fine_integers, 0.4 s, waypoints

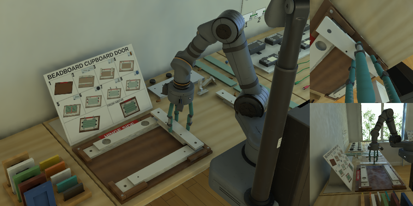R 457 38 835, 4 0 -100, 0 -100 0, 66. Base. Camera -552 945 1906, 64 -50 -58, -62 -79 0
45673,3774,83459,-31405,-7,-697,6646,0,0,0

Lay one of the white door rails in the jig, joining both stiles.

45711,3668,83143,-31408,130,-699,5373,1,4,0
